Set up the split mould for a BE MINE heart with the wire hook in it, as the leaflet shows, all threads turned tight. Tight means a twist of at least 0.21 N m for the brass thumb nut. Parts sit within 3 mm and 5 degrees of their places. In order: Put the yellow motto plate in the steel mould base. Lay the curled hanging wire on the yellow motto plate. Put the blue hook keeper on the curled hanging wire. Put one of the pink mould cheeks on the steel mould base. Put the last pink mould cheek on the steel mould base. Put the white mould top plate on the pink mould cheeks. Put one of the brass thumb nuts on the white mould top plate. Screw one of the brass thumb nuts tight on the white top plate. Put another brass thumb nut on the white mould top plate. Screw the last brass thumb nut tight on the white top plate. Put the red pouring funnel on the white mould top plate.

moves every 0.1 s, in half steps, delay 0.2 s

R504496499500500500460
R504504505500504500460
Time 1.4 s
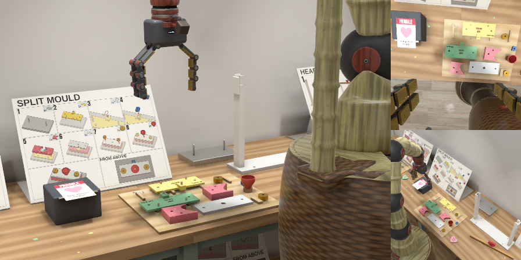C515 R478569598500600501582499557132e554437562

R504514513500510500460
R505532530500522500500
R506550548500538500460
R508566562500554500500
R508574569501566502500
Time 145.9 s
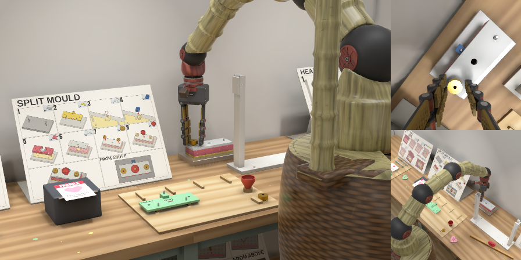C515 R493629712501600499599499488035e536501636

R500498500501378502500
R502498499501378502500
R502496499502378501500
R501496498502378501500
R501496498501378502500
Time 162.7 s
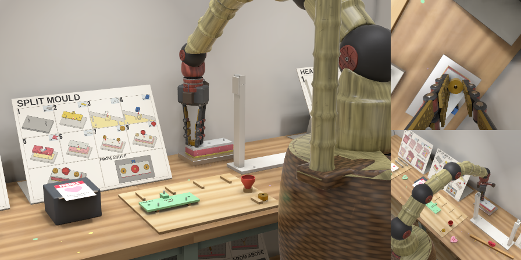C515 R493629712500600500409500542025e536501636

R504496499500616500500
R504496499499622498500
R504496499499622498500
R504496499499622498500
R504496499500622500500
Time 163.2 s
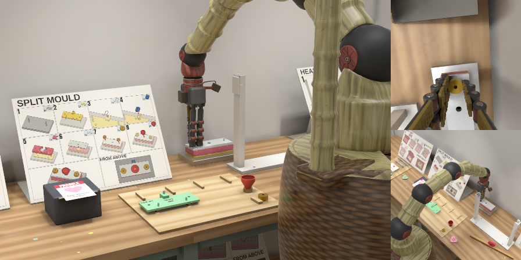C515 R493629712501600501480499598025e535501636

R506496498500622500500
R506496498500622500500
R506496498499622498500
R506496498499622498500
R506496498499622498500
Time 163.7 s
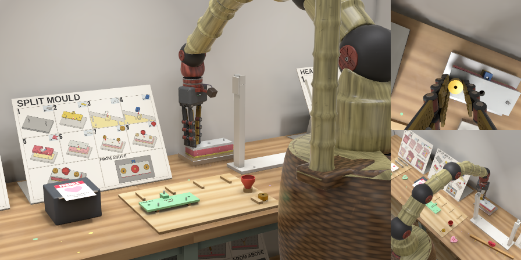C515 R493629712501600500577499563025e535501636

R506496498500622500500
R506496498500622500500
R506496498499622498500
R504496499498622499500
R503496497498622499500
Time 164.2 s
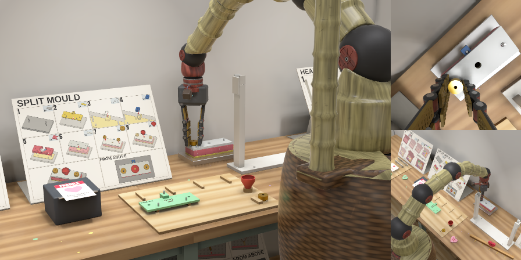C515 R493629712500600499592500461025e536501636

R503496497499622498500
R503496497499598498500
R501496498500490500500
hold
hold
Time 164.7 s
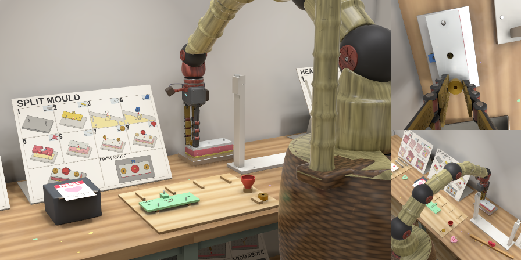C515 R493629712500600499543499410025e536501637

R501496498
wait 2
R501496498500508500500
R501496498500520500500
R501496498498528501500
R501496498498532501500
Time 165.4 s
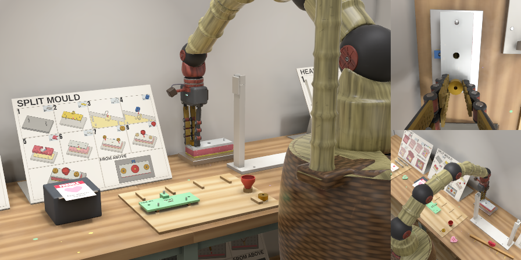C515 R493629712500600499550500414025e536501636

R501496498500532500500
R501496498500530500500
R501496498500520500500
hold
hold
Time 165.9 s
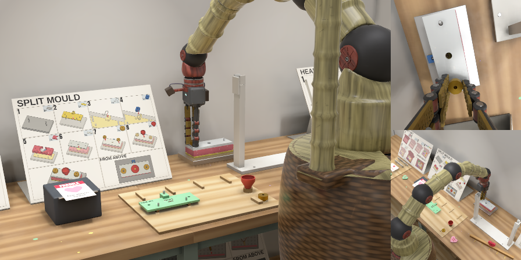C515 R493629712499600499527499404025e536501637

R504496499500510500500
R504496499500518500500
R504496499500520500500
R504496499499520498500
hold
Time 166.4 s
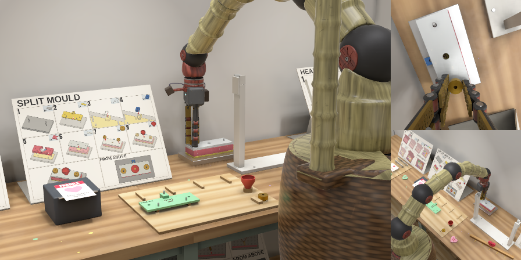C515 R493629712499600499518500402025e536501636

hold
R504496499500502500500
hold
hold
R504496499500508500500
R504496499500516500500
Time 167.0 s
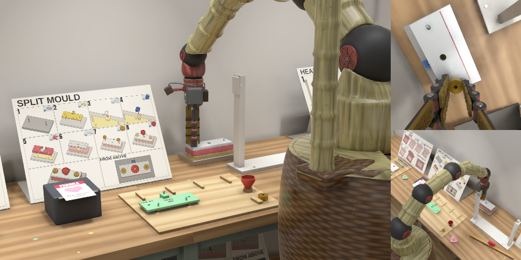C515 R493629712499600499511500401024e536501636

R504496499498520501500
R506496498498520501500
R506496498500514500500
hold
R505496496499502498500
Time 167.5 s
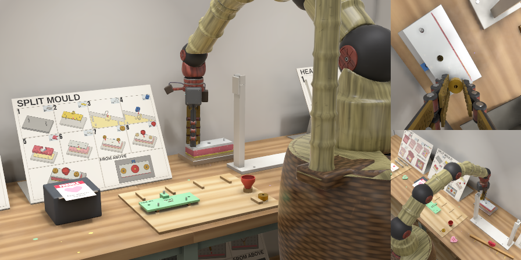C515 R492629712498600499498499400024e536501636

hold
hold
R503496497500500500500
hold
hold
hold
R504496499500500500510
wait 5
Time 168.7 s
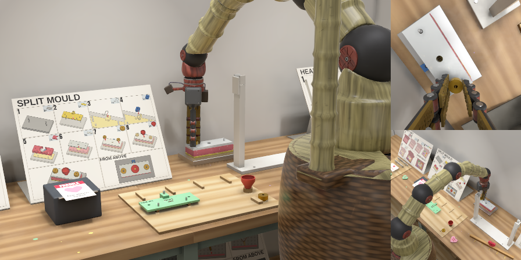C515 R492629712498600500498500400025e536501636

R499496498500496500500
R501496498500462500500
R504496499500416500500
R506496498500386500500
R504496499500378500500
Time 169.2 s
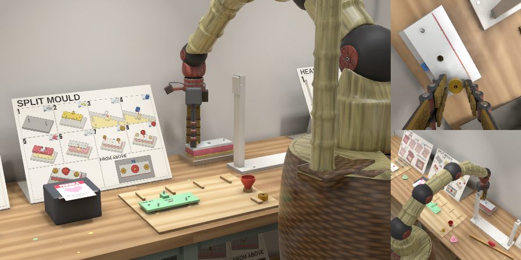C515 R493629712499600499515499401034e536501637

R504496499501378502500
R502496499501378502500
R504496499501378502500
R502496499502378499500
R502496499502378499500
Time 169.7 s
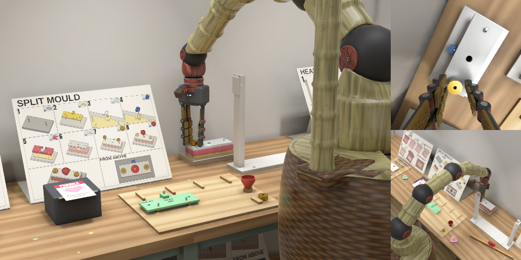C515 R493629712500600498594499467035e536502637

R501496498500378500500
R502496499501378502500
R502496499501382502500
R502496499500418500500
R501496498500464500500
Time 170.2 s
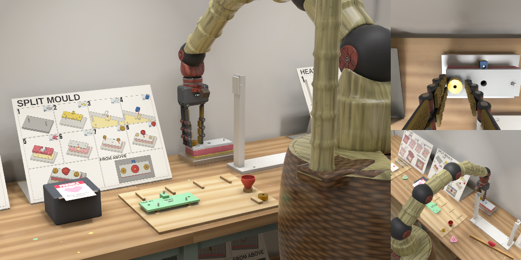C515 R493629712501600500573499569034e535501636

hold
hold
R502496499500500500465
hold
hold
hold
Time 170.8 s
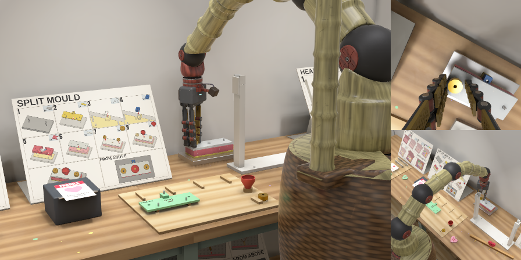C515 R493629712501600500552499585035e535502636

hold
hold
hold
hold
R502496499500504500500
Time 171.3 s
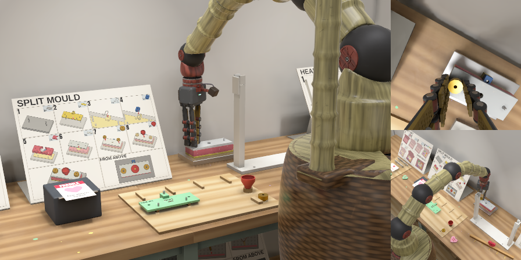C515 R493629712501600500552499585025e535502636

R504496499500536500500
R504496499500574500500
R502496499500484500500
hold
hold
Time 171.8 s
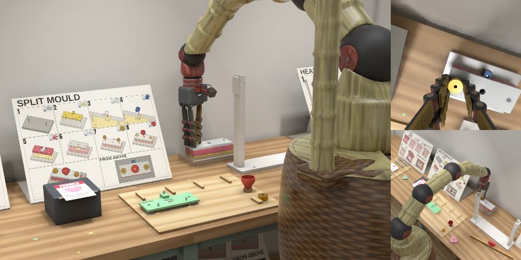C515 R493629712501600499574500568025e535502636

hold
hold
R502496499500510500500
R502496499500522500500
R502496499500530500500
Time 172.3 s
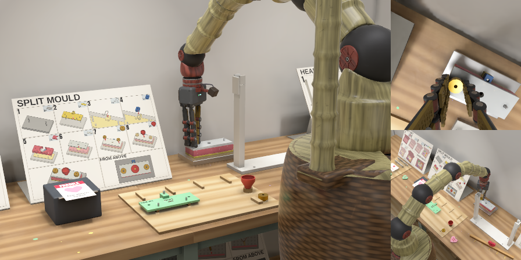C515 R493629712502600499554500584024e535502636

R502496499500530500500
R502496499500530500500
R502496501500530500500
R502496501500520500500
hold
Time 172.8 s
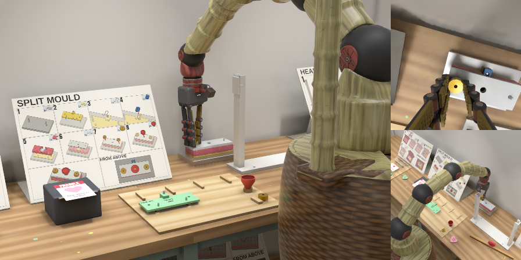C515 R493629712502600499573500568024e535502637

hold
R502496499500500500500
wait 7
R502496499500500500514
hold
hold
hold
hold
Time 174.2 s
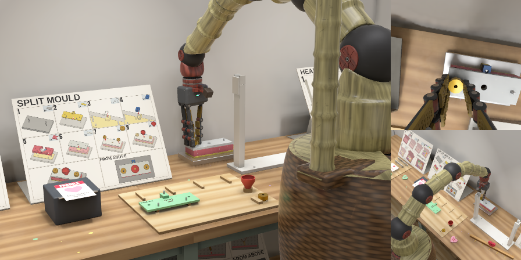C515 R493629712502600498576500564024e535502637

hold
hold
hold
R501480498502502501500
R501462498
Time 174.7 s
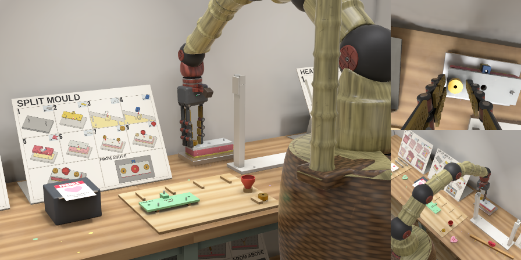C515 R493629712502600498576500564039e535502637

R502440487
R503434470500498500500
R507436439500490500500
R513446412498484501500
R525460396498478501500
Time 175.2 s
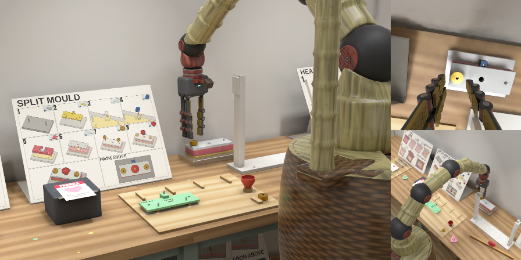C515 R493618708501600500576499565039e537489630

R536474391500474500500
R547488392500472500500
R554496396498472501500
R561502398498470499500
R564504399498468499500
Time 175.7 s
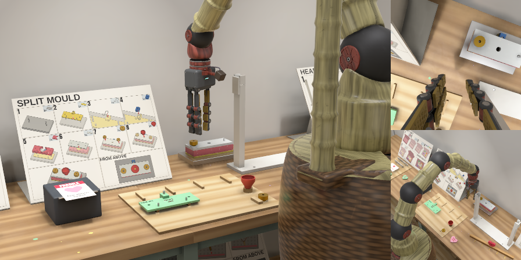C515 R501611681500600501561499579039e543470614

R564506399498466501500
R564506401498464501500
R566508401500464500500
R564508401500464500500
R564512401498464501500
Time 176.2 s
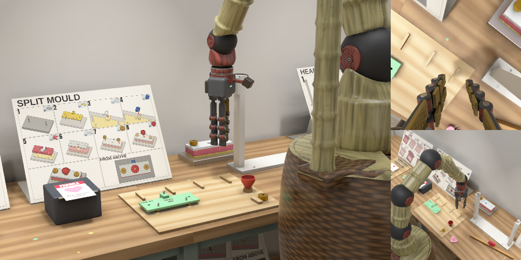C515 R517613655500600501534499594039e551460601

R565514403498466499500
R565520403498468499500
R561526406498472501500
R553536421498478501500
R541544442500482500500
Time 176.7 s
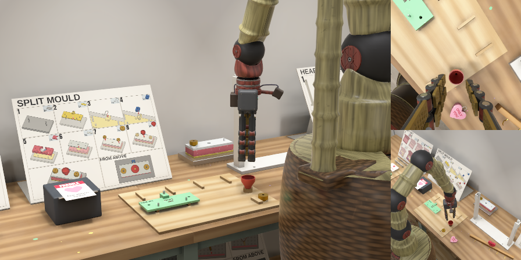C515 R533618630499600500504500600039e557455591

R524542468
R512536484
R503518497
hold
hold
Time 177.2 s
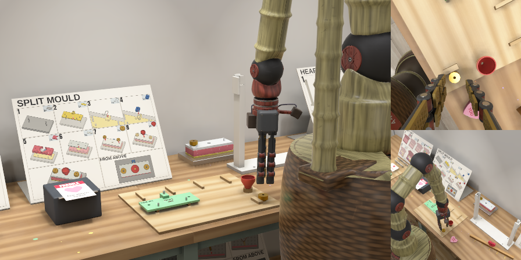C515 R539629619499600500494500600039e556460594

hold
R503508497499498498495
R503522495
R501534496499498498500
R501540498
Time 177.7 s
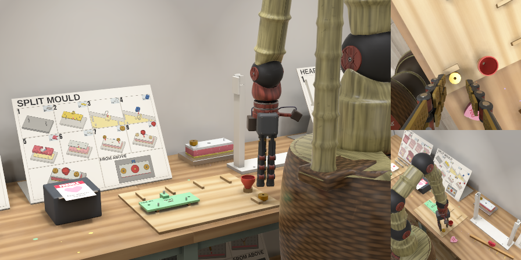C515 R540630619500600500493500600039e554462596

R501534498
R503524497
hold
R504502499
hold
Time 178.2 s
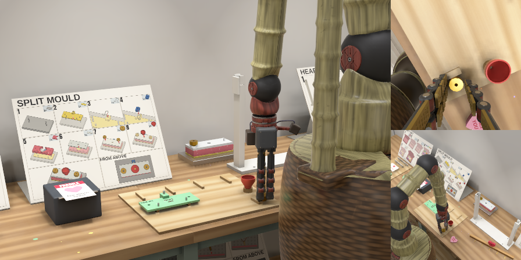C515 R539639618501600500493500600034e551468601

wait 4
R502498501
hold
hold
hold
R502498499500500500478
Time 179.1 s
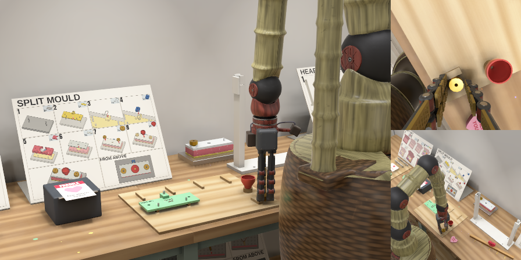C515 R539639618500600500493500600034e551468601

hold
hold
hold
hold
hold
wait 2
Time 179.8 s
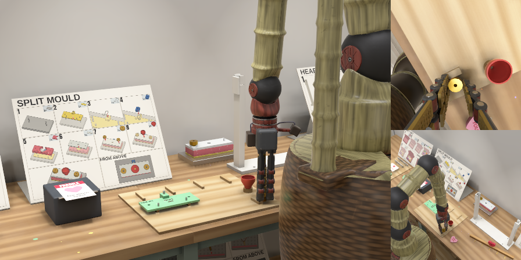C515 R539639618500600500493500600026e551468601

hold
hold
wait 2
R502482501
R499462504
R488438522500496500500
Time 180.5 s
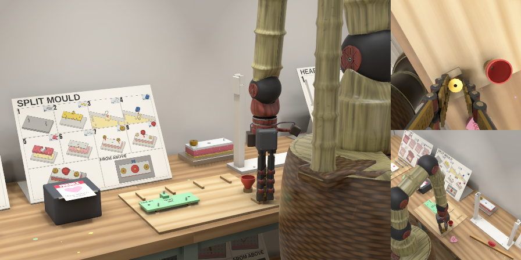C515 R539639618500600500493500600025e551468601

R475426543500492500500
R463424565498486501500
R455430580498482501500
R449436588500480500500
R450440590501478502500
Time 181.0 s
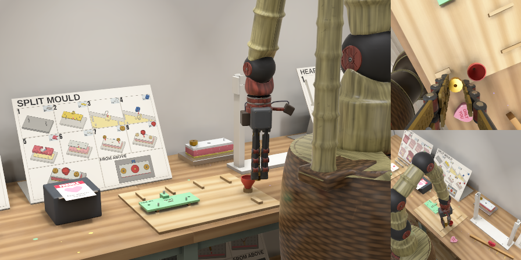C515 R534623628500600500486500599025e555458595

R451442588501476502500
R451444588501474502500
R450446590502474499500
R449450593502474499500
R449454595501472502500
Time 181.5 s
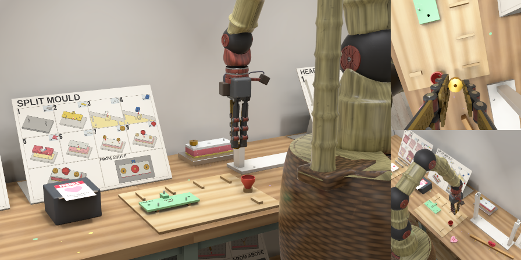C515 R521608652500600499465501594025e553457599

R449462595501470502500
R450474599502468501500
R454484602502466501500
R463494605501464502500
R475502610501464502500
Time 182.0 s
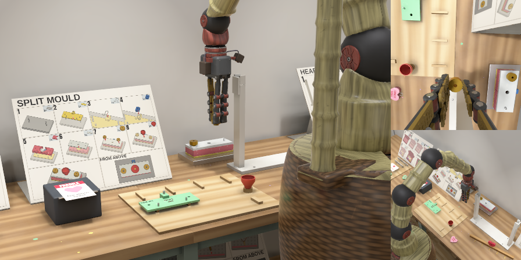C515 R507599677501600499442501581025e547464611

R498516609503466503500
R518524607503468503500
R538534599503470503500
R551540593502472501500
R558548587504474501500
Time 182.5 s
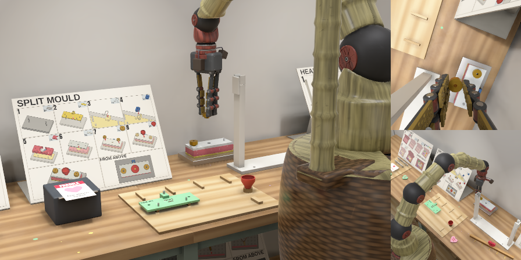C515 R505603706500600498420501559025e546480629

R557554579504476501500
R545560558502484499500
R529564533502492499500
R514552512
R506536500
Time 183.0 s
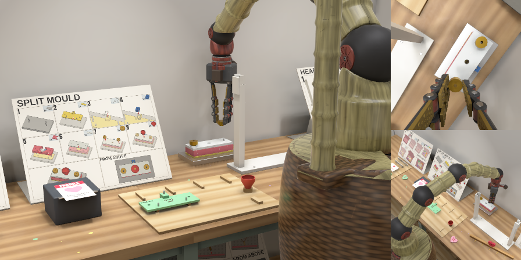C515 R517617725500600498410501543025e550497642

R501514496
R501502496
hold
hold
hold
